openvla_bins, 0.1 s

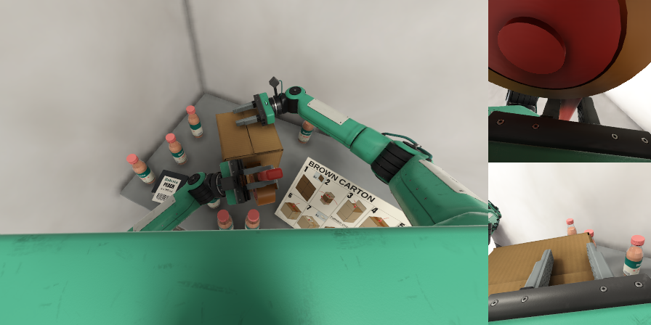R -23 -164 734, -96 26 6, -20 -84 50, 50. L 61 30 501, 88 -21 -43, -21 -98 6, 22. Base. Head -1 59. Camera 863, 0 -51 -86

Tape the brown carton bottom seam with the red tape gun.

128 128 128 128 128 128 117 128 127 128 128 128 128 0 128 128 128 128 128
